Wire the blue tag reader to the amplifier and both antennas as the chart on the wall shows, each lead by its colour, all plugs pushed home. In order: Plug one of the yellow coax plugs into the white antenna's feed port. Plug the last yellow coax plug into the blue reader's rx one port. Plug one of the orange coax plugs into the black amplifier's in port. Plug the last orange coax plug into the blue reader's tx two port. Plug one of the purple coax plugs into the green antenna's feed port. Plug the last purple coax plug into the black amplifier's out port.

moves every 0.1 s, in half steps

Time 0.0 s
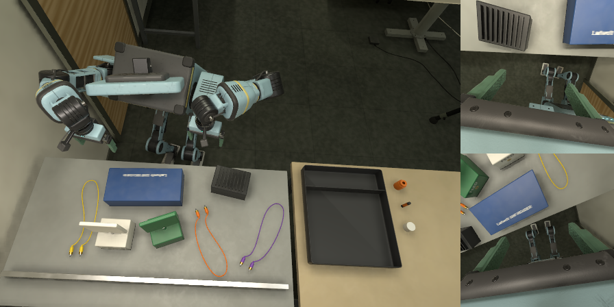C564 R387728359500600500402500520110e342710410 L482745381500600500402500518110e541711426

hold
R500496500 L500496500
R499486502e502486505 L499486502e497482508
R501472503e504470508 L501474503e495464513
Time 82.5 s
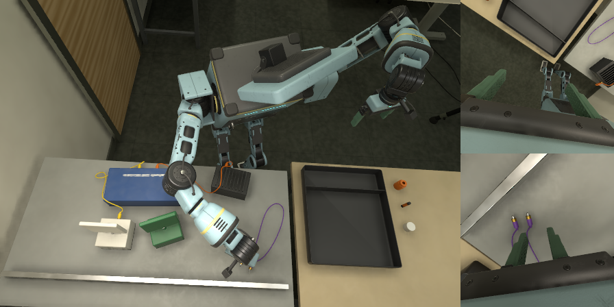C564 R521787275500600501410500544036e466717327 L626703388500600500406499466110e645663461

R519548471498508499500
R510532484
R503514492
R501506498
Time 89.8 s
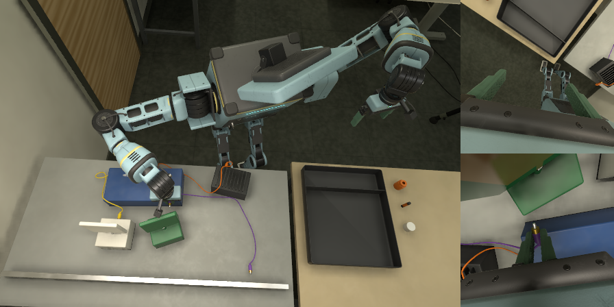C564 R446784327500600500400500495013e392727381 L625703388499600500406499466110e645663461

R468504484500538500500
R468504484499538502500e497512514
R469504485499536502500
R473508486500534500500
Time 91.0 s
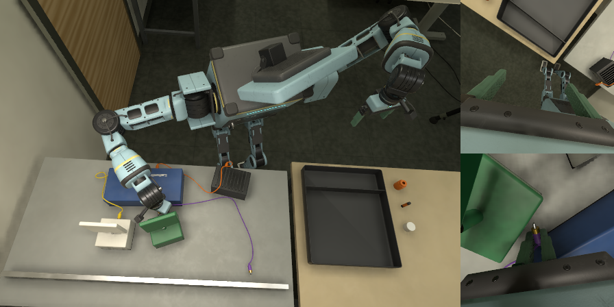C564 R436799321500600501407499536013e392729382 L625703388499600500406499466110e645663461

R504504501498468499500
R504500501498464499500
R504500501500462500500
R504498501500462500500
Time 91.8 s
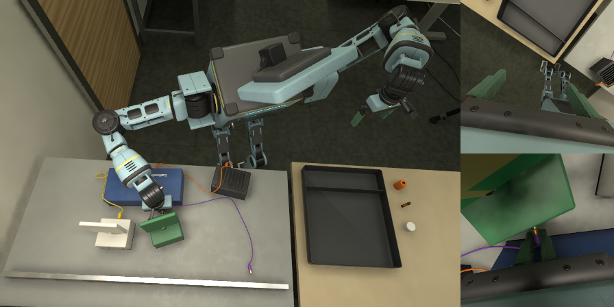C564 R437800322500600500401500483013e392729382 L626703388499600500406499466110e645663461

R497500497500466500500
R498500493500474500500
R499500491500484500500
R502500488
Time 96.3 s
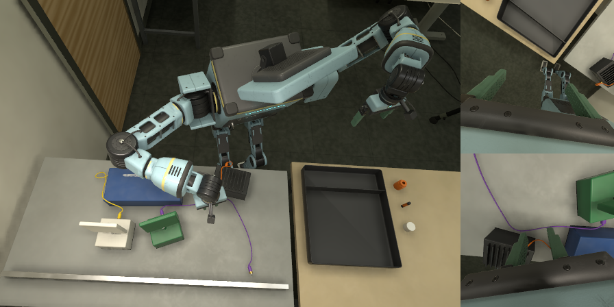C564 R491770318499600500406499467036e420708346 L625703388500600500406500466110e645663461

R570500413
R570504413
R570512415
R567522416498502499500
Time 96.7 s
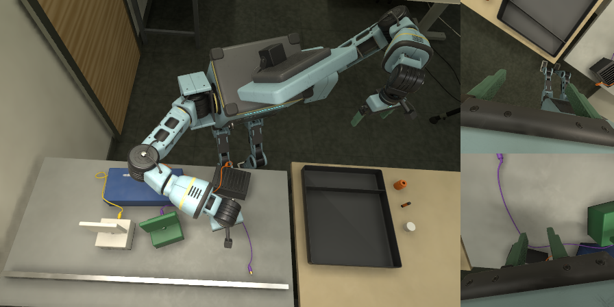C564 R506771300500600501405500468036e439707335 L625703388500600500406500466110e645663461

R564534419
R561546420e591524472
R561550422
R557550425
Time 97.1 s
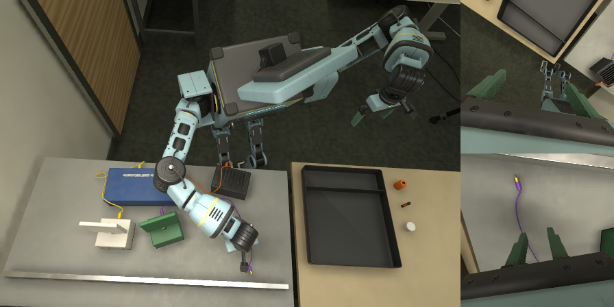C564 R520779283500600501405500469036e459712328 L625703388500600500406500466110e645663461

R553550430498502499500
R549544437
R541540447
R532538454
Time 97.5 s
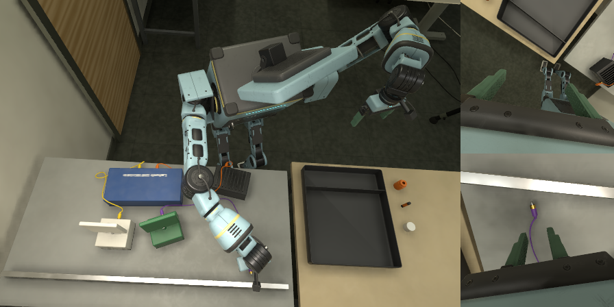C564 R531789271500600502405501470036e481722327 L626703388500600500406500466110e645663461

R521534467
R511528481
R502514488
hold
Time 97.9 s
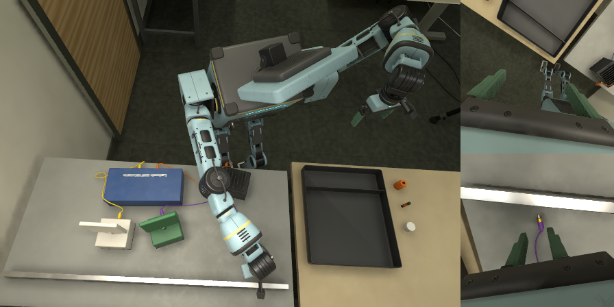C564 R534795266500600501405500469036e494729330 L626703388499600500406499466110e645663461

hold
hold
hold
hold
R499500497
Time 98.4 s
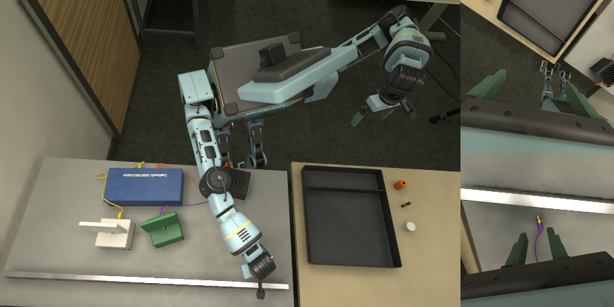C564 R534795266500600501405500469036e494729330 L626703388499600500406499466110e645663461

hold
hold
hold
R497514503498502499500
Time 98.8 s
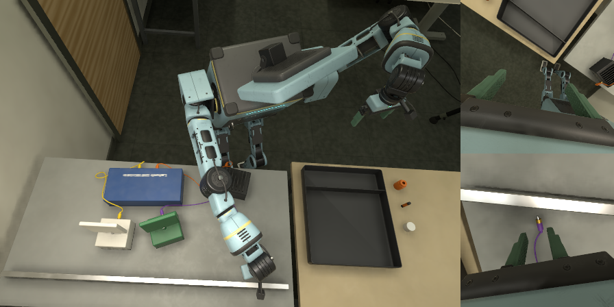C564 R534795266500600501405500470036e494729330 L626703388499600500406499466110e645663461

R494528504
R492542505500502500500
R493552506500502500500
R496550505
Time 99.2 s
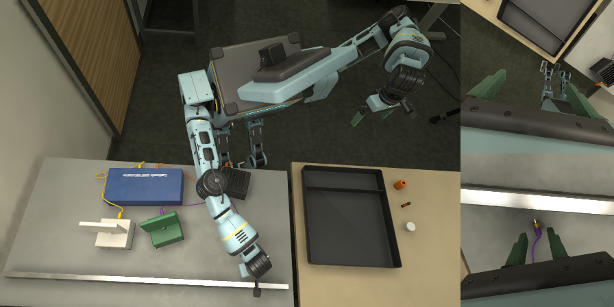C564 R532805267500600500404500471036e491733330 L626703388499600500406499466110e645663461

R497538501
R500524500
R500512500
R500504500
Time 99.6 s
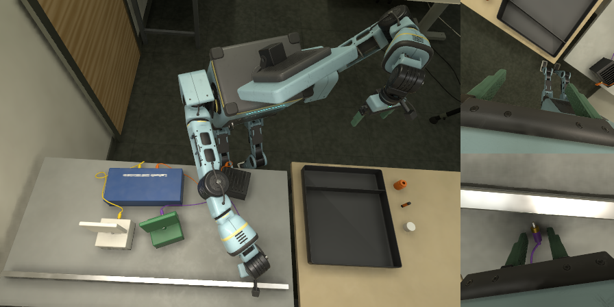C564 R532809267500600500404500471036e492736330 L626703388499600500406499466110e645663461

R500502500
R500500500500502500464
hold
hold
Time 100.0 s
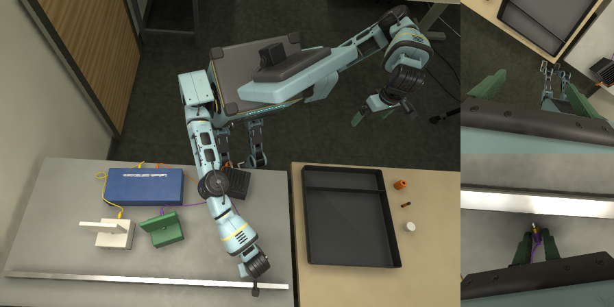C564 R532809267500600500404500472014e492736330 L626703388499600500406499466110e645663461

hold
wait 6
R502502501
hold
hold
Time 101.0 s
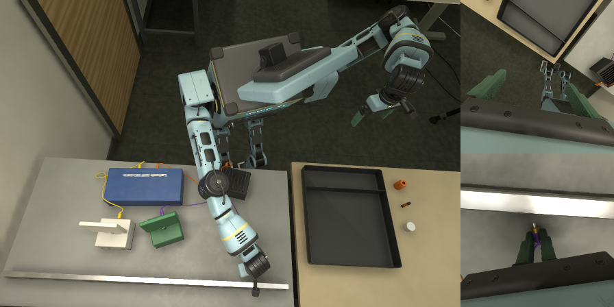C564 R532809267500600500404500472013e492736330 L625703388499600500406499466110e645663461

hold
R501490503
R502478507500502500500
R503466520500508500500
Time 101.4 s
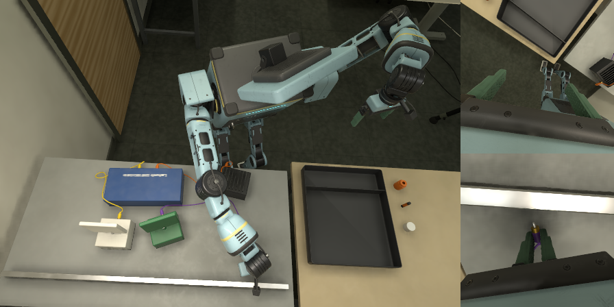C564 R533806268500600500404500473013e490734330 L626703388499600500406499466110e645663461

R505460540500516500500
R507462562500522500500e428462486
R511470581502526501500e435468491
R514474595503530499500e444466495
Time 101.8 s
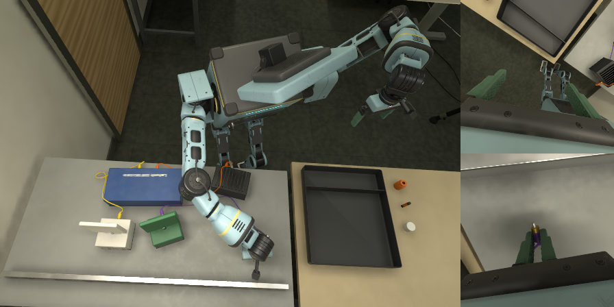C564 R535799282500600499401500490013e476726327 L625704388499600500406499466110e645663461

R517476604503532499500
R517476604502532501500
R515480599502532501500
R512484577502526501500
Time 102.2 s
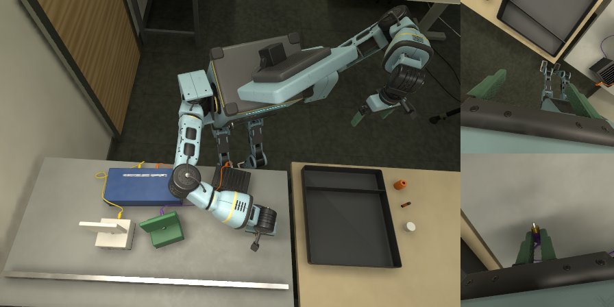C564 R539794304500600499401500513013e468719327 L626703388499600500406499466110e645663461

R509490552502516501500
R505496527502508501500
hold
hold
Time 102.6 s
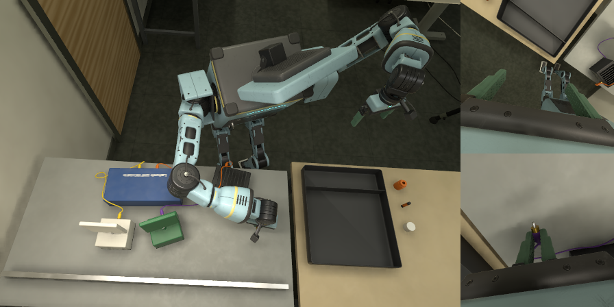C564 R539793309500600499402500519013e468718327 L626703388499600500406499466110e645663461

R500500500
hold
B495502500
B486507500
B475512500
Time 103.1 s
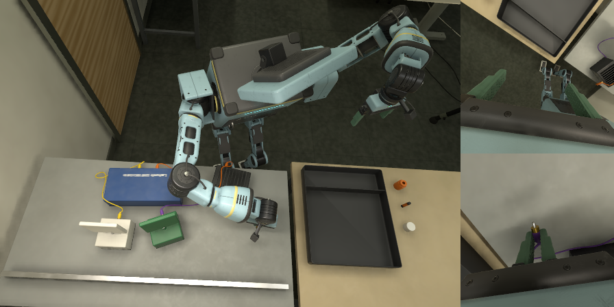C564 R539794310500600500402500519013e468718330 L626704390500600500406500466110e646663464

B464518500
B455522500
B449526500
B445528500
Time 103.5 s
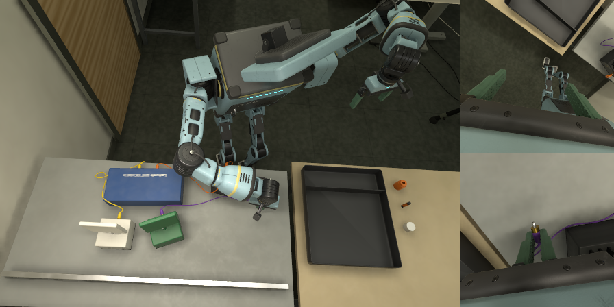C564 R542793331500600500402500518013e470718350 L628703411499600500406500466110e648663484

B442528500
B442528500
B445527500
B451525500
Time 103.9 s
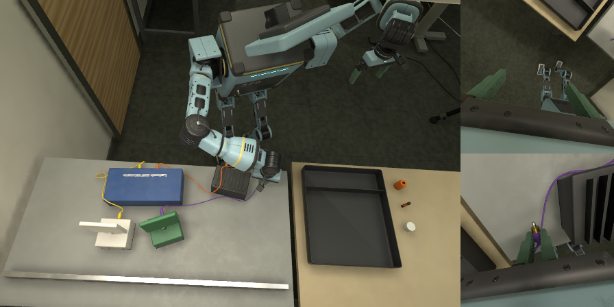C564 R545793359500600499402500518013e474718377 L631703439499600500406499466110e651663511

B458521500
B467516500
B477511500
B488506500
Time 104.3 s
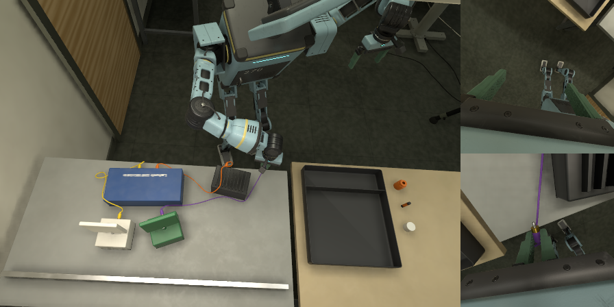C564 R547793376500600499402500518013e476718394 L634703456499600499406499466110e653663528

hold
hold
hold
hold
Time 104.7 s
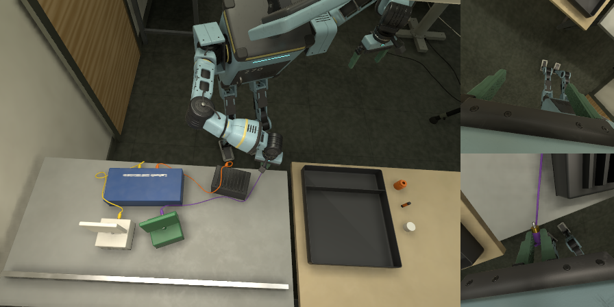C564 R547793376500600500402500518013e476718395 L634704455499600500406499466110e653663529

hold
hold
hold
hold
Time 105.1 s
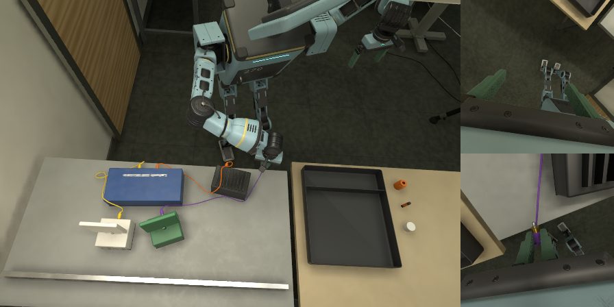C564 R547793376500600499402500518013e476718395 L634703456499600500406499466110e653663529

hold
hold
hold
hold
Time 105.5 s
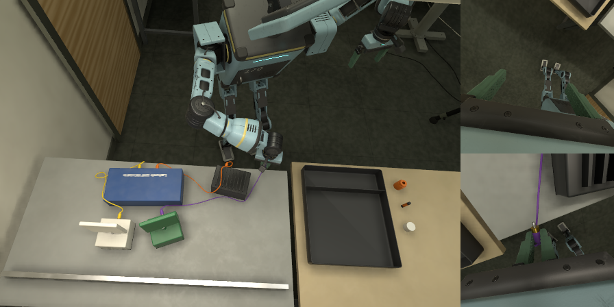C564 R547793376500600499402500518013e476718395 L634703456499600500406499466110e653663529

R489502500
R476506502
R461510503
R451514506
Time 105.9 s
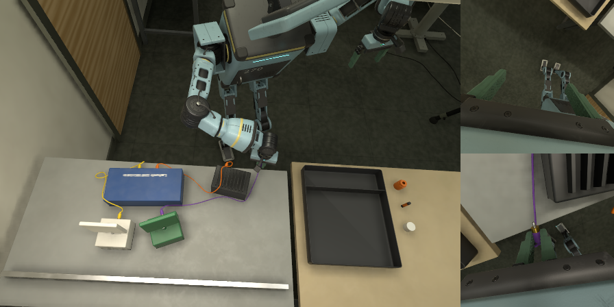C564 R541795377500600499402500518013e471718395 L634703456499600500406499466110e653663529

R445514505
R443514505
R447514504
R452514504502502501500
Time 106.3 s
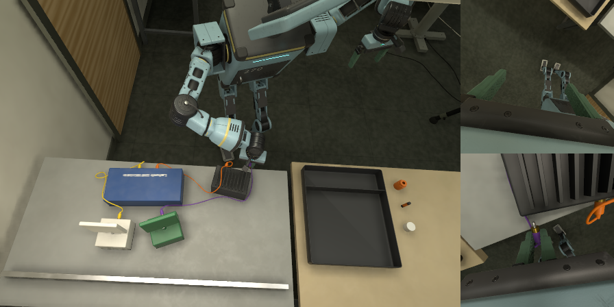C564 R530798378500600500402500519013e460719397 L634703456499600500406499466110e653663529

R463514501
R473512499
R484506492
R490502488
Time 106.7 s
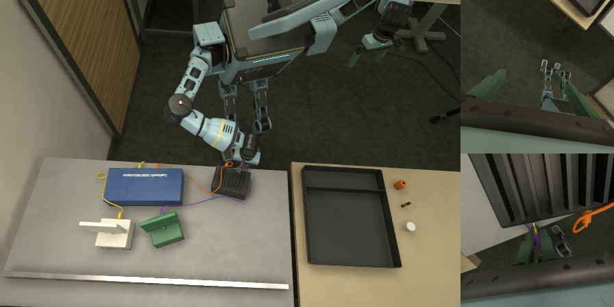C564 R524800377500600500402500519013e455721398 L634703456499600500406499466110e653663529

R495500485
R497500486
R498500487
R498500487
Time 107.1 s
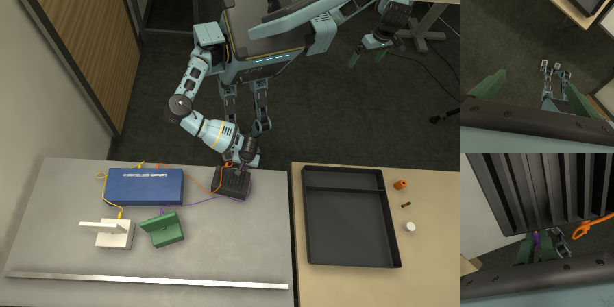C564 R524800375499600501402499519013e455721398 L634703456499600500406499466110e653663529

R497500484
R499500480e500494500
R501502481e504492499
R501502481e500500500
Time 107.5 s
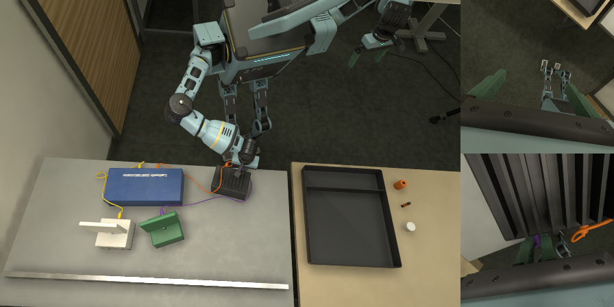C564 R523800373499600501402499519013e455720398 L634703457500600500406499466110e653663529

hold
R500502489
hold
hold
R502502494
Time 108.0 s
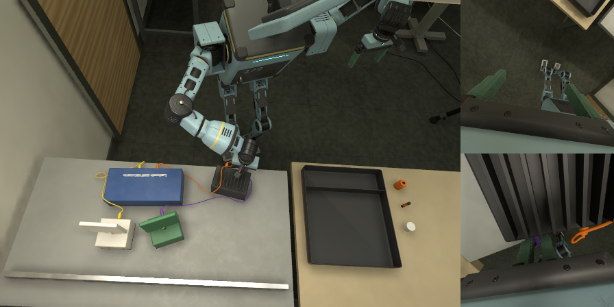C564 R523800372499600501402499519013e455721398 L634703456499600500406499466110e653663529

R501502496
R502502501
R503502503
hold
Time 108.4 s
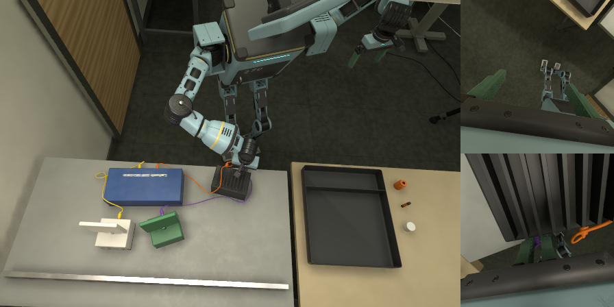C564 R523800372499600500402499520013e455720398 L634703456499600500406499466110e653663529

R503500503501498498500
hold
hold
R503500503500500500515
R503500503500500500513
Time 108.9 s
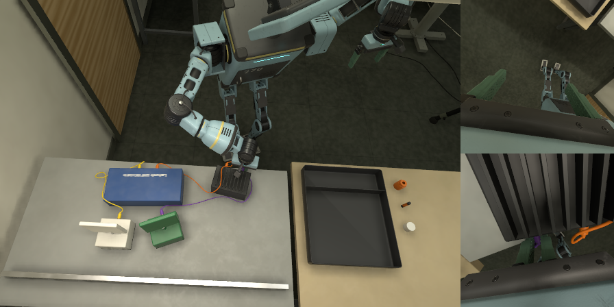C564 R523800372499600500402500519013e455721398 L634703456499600500406499466110e653663529

hold
hold
hold
hold
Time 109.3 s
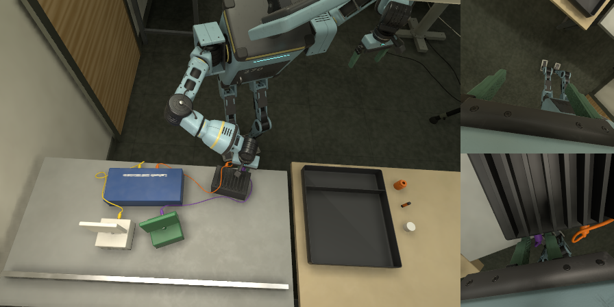C564 R524800373500600500402500519026e455720398 L634703456499600500406499466110e653663529

R500496500
R500486500
R500468500
R499450502
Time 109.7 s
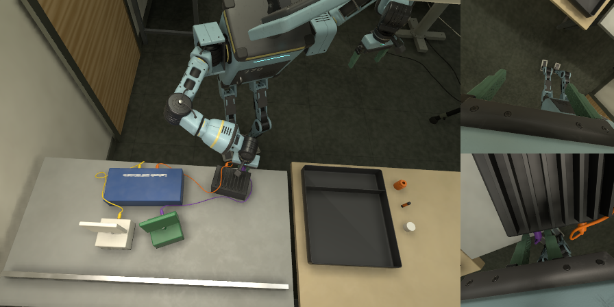C564 R523796373500600500402500519026e454719398 L634703456499600500406499466110e653663529

R501436509500500500514e489466507
R505430521e488460509
R508430537e493462508
R510432553e490464509
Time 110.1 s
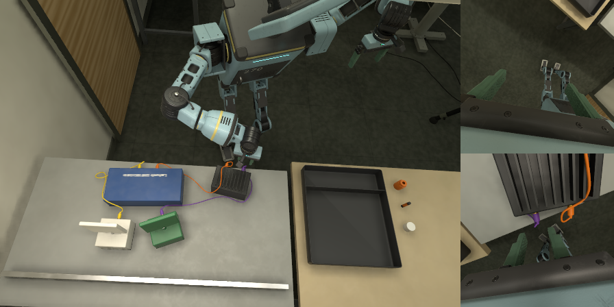C564 R524782377500600500402500519040e452711400 L634703456499600500406499466110e653663529

R511438562e493468508
R511444562e498472506
R510454553e497474508
R508470537
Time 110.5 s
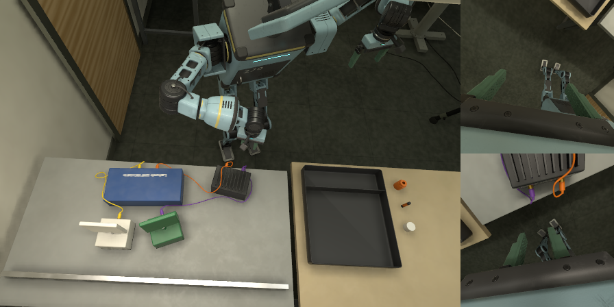C564 R527769390500600499402500519040e451705401 L634703456499600500406499466110e653663529

R503484520
hold
hold
hold
